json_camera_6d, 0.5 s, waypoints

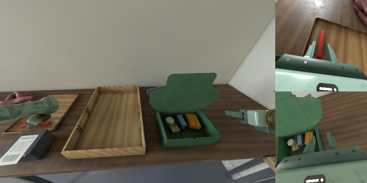R 421 95 399, 2 9 100, 100 1 -2, 39. L -625 191 547, -76 57 31, -12 -59 80, 35. Base. Head 8 37. Camera 503, 0 -80 -60
{"right": {"position": [0.421, 0.095, 0.399], "rotation": [0.011, -0.996, 0.085, 1.000, 0.010, -0.019], "gripper": 0.039}, "left": {"position": [-0.625, 0.191, 0.547], "rotation": [-0.636, -0.574, -0.516, -0.117, -0.589, 0.800], "gripper": 0.035}, "base": [0.000, 0.000, 0.000], "head": [0.148, 0.639]}

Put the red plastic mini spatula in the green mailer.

{"right": {"position": [0.421, 0.095, 0.399], "rotation": [0.011, -0.996, 0.085, 1.000, 0.010, -0.019], "gripper": 0.039}, "left": {"position": [-0.625, 0.191, 0.547], "rotation": [-0.637, -0.573, -0.516, -0.117, -0.589, 0.799], "gripper": 0.009}, "base": [0.000, 0.000, 0.000], "head": [0.148, 0.639]}
